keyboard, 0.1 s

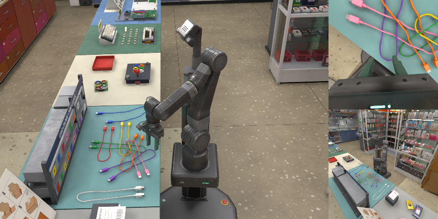R -96 1159 1451, -7 100 -7, -72 0 70, 46. Base. Camera 1228, -2 54 84, 100 3 0

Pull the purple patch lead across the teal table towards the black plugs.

> d1 f2 s4 e1
